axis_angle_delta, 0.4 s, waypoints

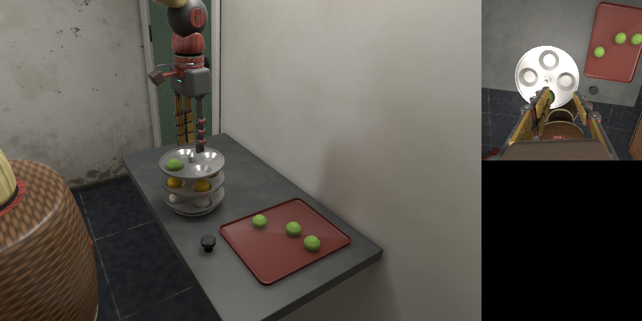R 472 -23 985, 0 0 -100, 2 -100 0, 48. Base. Camera 87 -620 1323, 59 64 -49, 75 -66 4

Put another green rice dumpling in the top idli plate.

position: 7.5 -11.2 -7.3; rotation: -0.02 0.02 1.00 10.6
base: 0.0 0.0 0.0
